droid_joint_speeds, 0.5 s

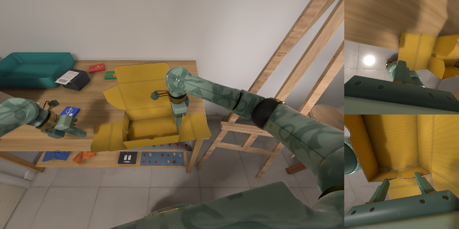R joints 59 24 -64 90 97 -121 9, 484 -119 88, 2 -1 -100, 100 -1 2, 69. L joints 62 55 -72 85 112 -77 35, 498 290 69, 5 -37 -93, -18 -92 36, 0. Torso joints 358. Base. Head -13 53. Camera 128 -16 586, 59 -14 -79, -23 -97 0

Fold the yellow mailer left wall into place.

[0.00, 0.00, 0.00, 0.00, 0.00, 0.00, 0.00, 0.36, -0.21, -0.21, 0.01, -0.37, -0.14, 0.29, -0.16, 1.00, 0.000, 0.000, 0.000, 0.000, 0.00, 0.00]
